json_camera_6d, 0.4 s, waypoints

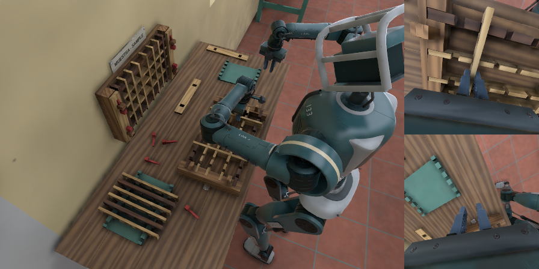R 322 -323 1307, -1 58 81, 79 50 -35, 22. L 172 -83 1264, -2 58 81, -38 75 -54, 9. Base. Camera 1039, 1 -59 -81
{"right": {"position": [0.322, -0.323, 1.307], "rotation": [0.616, -0.636, 0.464, 0.787, 0.505, -0.354], "gripper": 0.022}, "left": {"position": [0.172, -0.083, 1.264], "rotation": [0.923, 0.319, -0.213, -0.383, 0.746, -0.545], "gripper": 0.009}, "base": [0.000, 0.000, 0.000]}

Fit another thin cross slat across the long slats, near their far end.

{"right": {"position": [0.322, -0.323, 1.307], "rotation": [0.616, -0.640, 0.459, 0.787, 0.506, -0.352], "gripper": 0.022}, "left": {"position": [0.172, -0.074, 1.275], "rotation": [0.923, 0.318, -0.214, -0.383, 0.746, -0.545], "gripper": 0.000}, "base": [0.000, 0.000, 0.000]}
